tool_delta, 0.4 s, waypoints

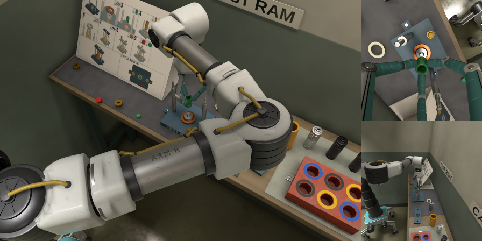R 21 806 641, 1 100 0, -100 1 4, 20, tips 0 -16 199, 14 8 199, -15 9 199. Base. Camera 938, 0 82 57, 100 0 0

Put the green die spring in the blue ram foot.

R500500537500499500485t500507498i489494496m512493496 B500500500
